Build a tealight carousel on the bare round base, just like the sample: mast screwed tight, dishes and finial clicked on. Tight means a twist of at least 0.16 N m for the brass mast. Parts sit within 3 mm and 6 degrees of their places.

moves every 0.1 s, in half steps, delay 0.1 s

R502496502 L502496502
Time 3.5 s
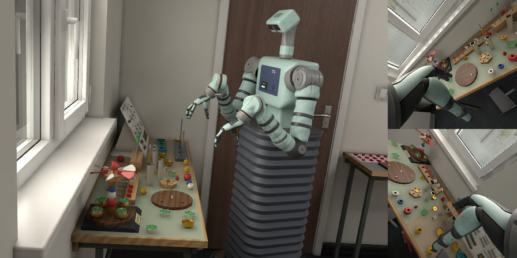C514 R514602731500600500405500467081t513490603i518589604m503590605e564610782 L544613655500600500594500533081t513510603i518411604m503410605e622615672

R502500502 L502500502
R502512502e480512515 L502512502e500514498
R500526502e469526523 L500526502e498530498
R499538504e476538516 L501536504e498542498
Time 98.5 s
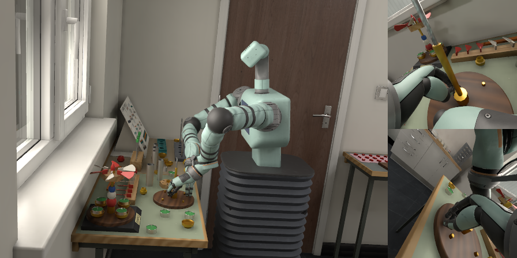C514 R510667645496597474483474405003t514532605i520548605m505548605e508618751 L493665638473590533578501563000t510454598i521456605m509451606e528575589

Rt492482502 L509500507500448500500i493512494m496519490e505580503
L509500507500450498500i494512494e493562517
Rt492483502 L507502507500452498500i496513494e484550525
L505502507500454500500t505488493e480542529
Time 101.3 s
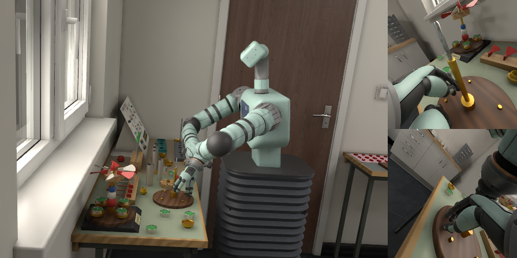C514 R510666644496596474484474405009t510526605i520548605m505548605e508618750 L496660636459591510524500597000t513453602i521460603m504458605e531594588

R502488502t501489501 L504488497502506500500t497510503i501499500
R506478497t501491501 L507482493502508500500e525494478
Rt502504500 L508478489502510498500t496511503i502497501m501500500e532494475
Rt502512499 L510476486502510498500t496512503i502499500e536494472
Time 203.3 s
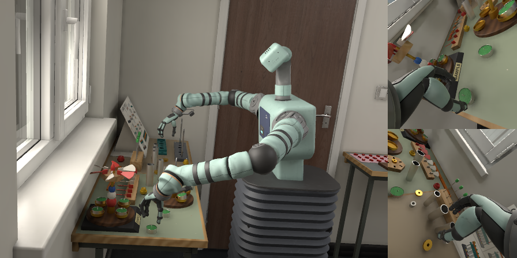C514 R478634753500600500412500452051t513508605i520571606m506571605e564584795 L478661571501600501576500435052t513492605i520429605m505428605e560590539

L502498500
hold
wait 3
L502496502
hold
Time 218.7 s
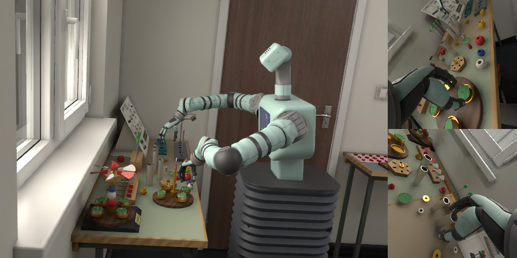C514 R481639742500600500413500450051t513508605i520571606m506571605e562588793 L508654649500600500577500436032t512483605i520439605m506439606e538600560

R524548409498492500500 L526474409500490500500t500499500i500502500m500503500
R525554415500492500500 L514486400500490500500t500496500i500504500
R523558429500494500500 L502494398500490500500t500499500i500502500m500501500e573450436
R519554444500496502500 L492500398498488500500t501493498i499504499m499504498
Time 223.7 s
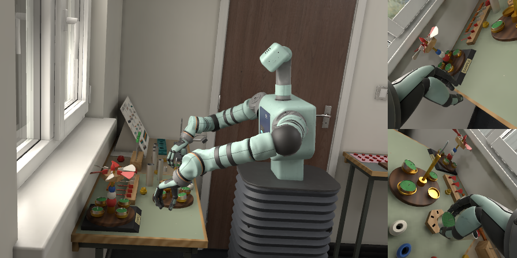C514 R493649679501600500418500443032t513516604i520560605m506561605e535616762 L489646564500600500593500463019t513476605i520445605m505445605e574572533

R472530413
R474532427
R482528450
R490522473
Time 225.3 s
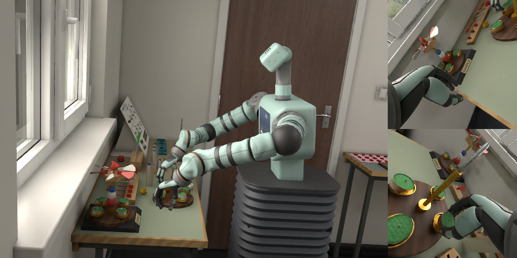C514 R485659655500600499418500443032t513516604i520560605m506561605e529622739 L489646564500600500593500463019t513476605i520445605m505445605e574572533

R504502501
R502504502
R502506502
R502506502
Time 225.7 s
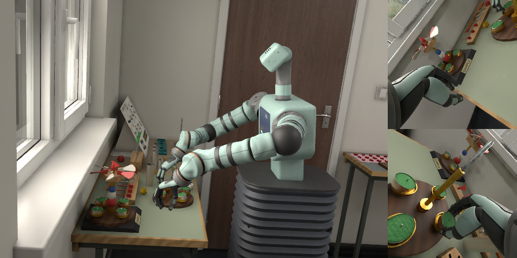C514 R485660655500600499418500443032t512516604i520560605m506561605e529623739 L489646564500600500593500463019t513476605i520445605m505445605e574572533

R502506500
R502506502
R502504502
hold
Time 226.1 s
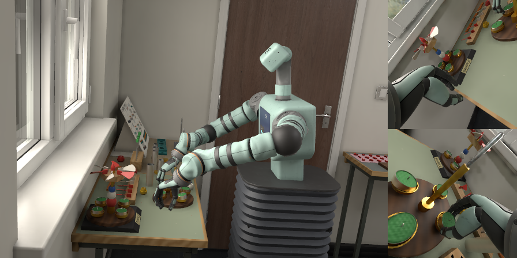C514 R485662655500600499418500443032t512516604i520560605m506561605e530624738 L489646564500600500593500463019t513476605i520445605m505445605e574572533

Rt502509499
hold
hold
Rt500504500i500498500m500498500
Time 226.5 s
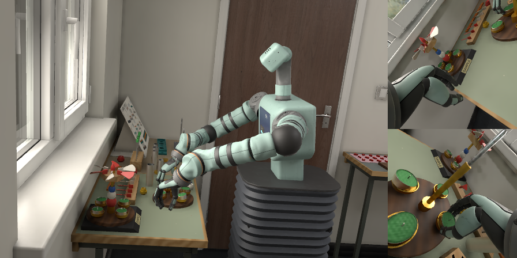C514 R485663655500600499418500443032t512516605i520560605m506561605e530624738 L489646564500600500593500463019t513476605i520445605m505445605e574572533

Rt499500500i500499500m500500501
Rt499499500i500501500m500501500
Rt499498500i500502500m500502500
Rt500498500i500502500m500503500
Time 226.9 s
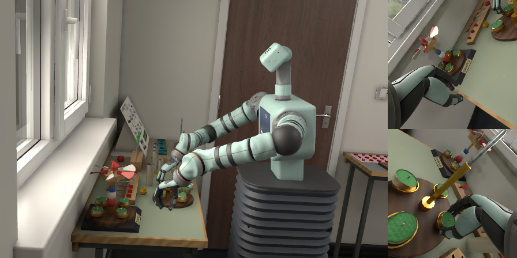C514 R485663655500600499418500443034t513515605i520561605m506561606e530624738 L489646564500600500593500463019t513476605i520445605m505445605e574572533

Rt500497500i500503500m500503500
Rt500496500i500506500m500506500
hold
Ri500504500
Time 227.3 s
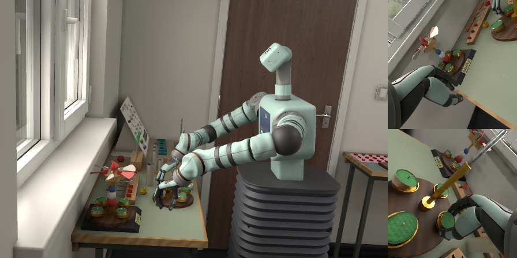C514 R485663655500600499418500443041t512511605i520565605m506565606e530624738 L489646564500600500593500463019t513476605i520445605m505445605e574572533

hold
hold
hold
R502490502
R502476502
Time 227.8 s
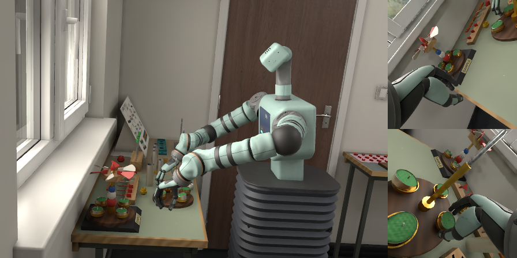C514 R485663655500600499418500443047t512510605i520569605m506569606e530624738 L489646564500600500593500463019t513476605i520445605m505445605e574572533

R508464511498496498500t501498500i500502500m500502500
R519456527495492497500
R526454548491488493500
R533454568488480490500
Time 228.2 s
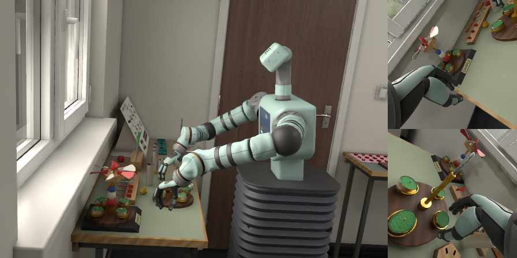C514 R488655658502600497420500440049t513508605i520570605m506570606e529621742 L489646564500600500593500463019t513476605i520445605m505445605e574572533

R535462579486476486500
R532474584483474484500
R530488584485474482500e543482580
R528500583485474482500
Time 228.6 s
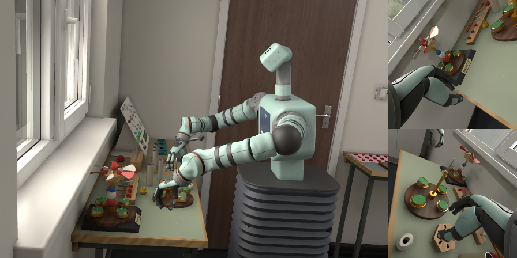C514 R495648675513598487432500426050t513508605i520571605m506571606e535616762 L489646564500600500593500463019t513476605i520445605m505445605e574572533

R528512583487472482500
R530522582487474482500
R531530578489476482500
R531534568492480485500
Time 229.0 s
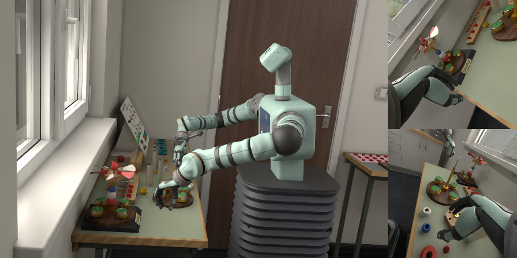C514 R502652693529594482448500414050t513508605i520571605m506571606e546613776 L489646564500600500593500463019t513476605i520445605m505445605e574572532

R526532548494486489500
R519526529497492492500
R511516516499496496500
hold
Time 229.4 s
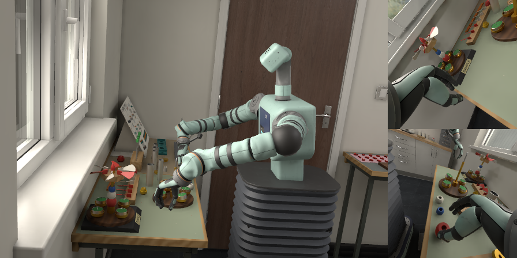C514 R506658702537591481456499410050t513508605i520571605m506571606e553614780 L489646564500600500593500463019t513476605i520445605m505445605e574572533

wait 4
R502498500
hold
hold
R502510500
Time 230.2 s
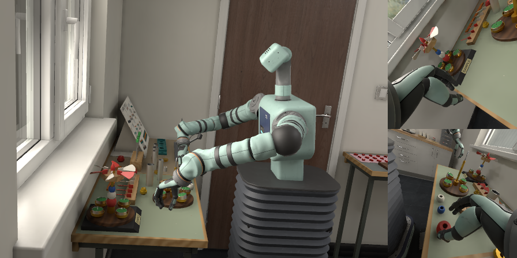C514 R507659703538591482457500410050t513508605i520571605m506571606e553614780 L489646564500600500593500463019t513476605i520445605m505445605e574572533

R502522500t500502500i500497500m500497500
R502530500t500504500i500495500m500495500
R502532500m500494500
R502528500t500504500i500495500m500494500
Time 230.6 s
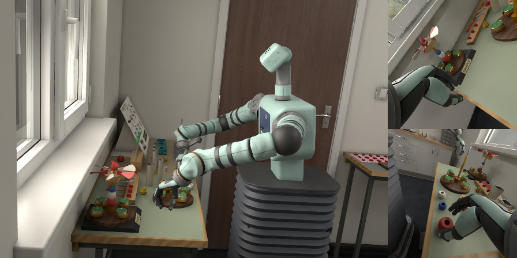C514 R507665702538591482457500410045t513510605i520567605m506567606e554617779 L489646564500600500593500463019t513476605i520445605m505445605e574572533

R502522502t500504500i500495500m500494500
R502510502t500504500i500495500m500494500
Rt500504500i500494500m500494500
R502498500t500505500i500494500m500494500
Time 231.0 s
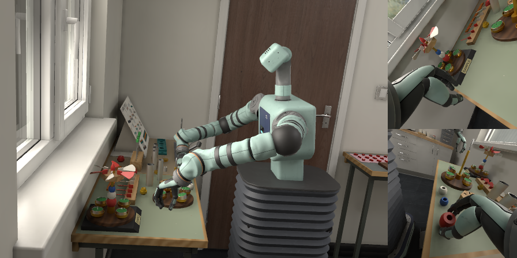C514 R507669702538591482457500410034t513514605i520561605m506560606e554620778 L489646564500600500593500463019t513476605i520445605m505445605e574572533

Rt499500500i500494500m500499500
Rt499502499i500499500m499498499
Rt500507498i499498499m499496498
Rt501513498i499497499m499494498
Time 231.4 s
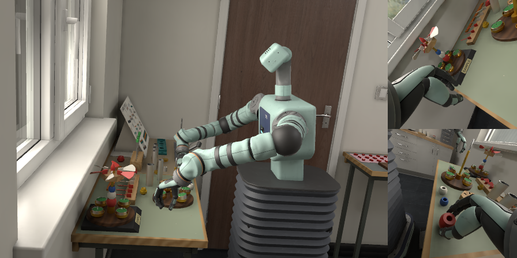C514 R507669702538591482457500410032t513514605i520558606m505558606e554620778 L489646564500600500593500463019t513476605i520445605m505445605e574572533

R502494500t501515497i499494498m500493497
R502482500m500493498
R504464497
R504444487
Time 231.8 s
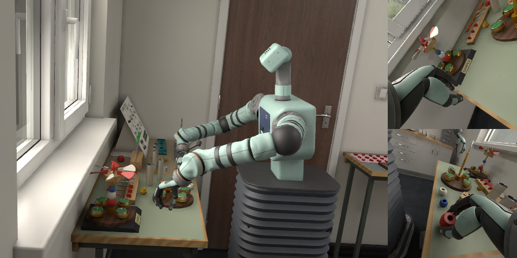C514 R507667702538591482457500410029t513516604i520557605m505558605e554619778 L489646564500600500593500463019t513476605i520445605m505445605e574572533

R502428473
R497416458e466476491
R495410446
R492412438
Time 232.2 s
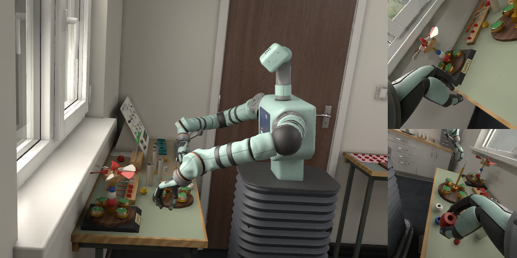C514 R507651695538591482457500410029t513516604i520557605m505558606e549613778 L489646564500600499593500463019t513476605i520445605m505445605e574572533

R487416433
R480420428
R478424425
R477432421
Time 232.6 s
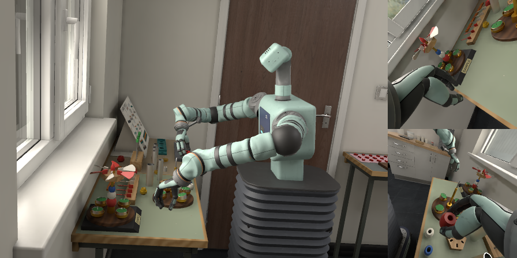C514 R503633679538591482457501410029t513516604i520557605m505558606e536606771 L489646564500600499593500463019t513476605i520445605m505445605e574572533

R474442415
R473452409
R475464407
R477482410
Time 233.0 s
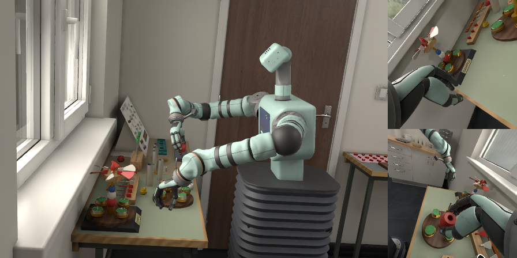C514 R497622662539591483457501410029t513516604i520557605m505558606e522599754 L489646564500600499593500463019t513476605i520445605m505445605e574572533

R483496420
R491506443498502502500
R497512466
R498508488
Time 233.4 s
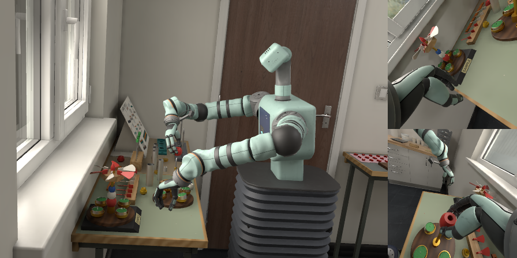C514 R493621644539591483457501410029t513516604i520558605m505558606e516597738 L489646563500600500593500463019t513476605i520445605m505445605e574572533

hold
hold
R502498502
R502498502500500502500
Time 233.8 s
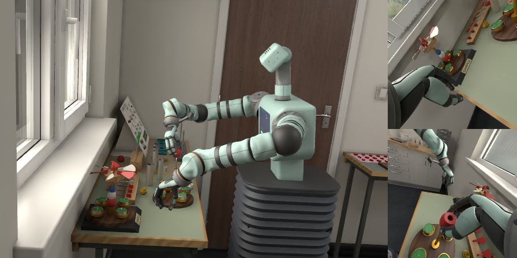C514 R493622642538591482456500410029t513516604i520558605m505558606e516598737 L489646564500600500593500463019t513476605i520445605m505445605e574572533

R502498502501500508500
R504500501502500512500
R504502501501500508500
R502506502
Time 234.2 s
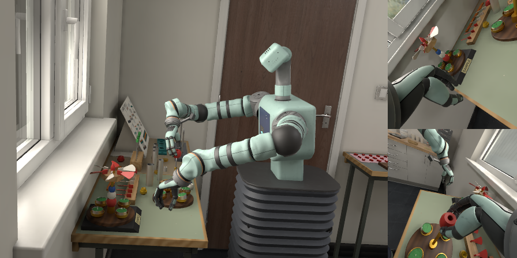C514 R493623642533593483457499410029t513516604i520558605m505558606e516598737 L489646564500600500593500463019t513476605i520445605m505445605e574572533

R502506502t499513498m500492497
R502506502
R502506502
R503506504
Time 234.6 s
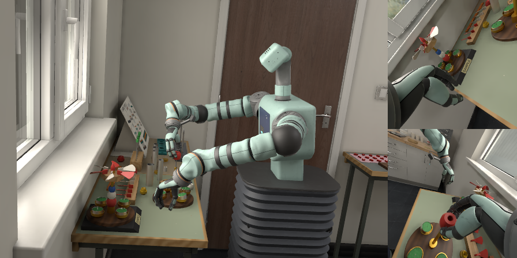C514 R493625642533593483457499410029t512516604i520557605m505558605e517599737 L489646564500600500593500463019t513476605i520445605m505445605e574572533

hold
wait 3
Rt502514498
hold
hold
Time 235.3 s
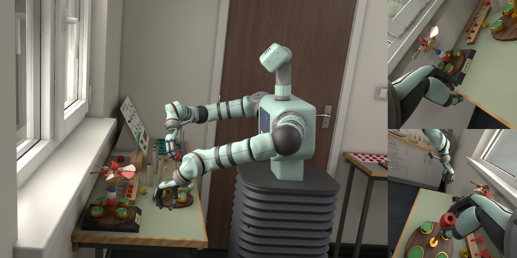C514 R493626642532593483457499410029t512516605i520557605m505558605e517600737 L489646564500600500593500463019t513476605i520445605m505445605e574572533

R503508504
R503520504
R502524502
R500526502
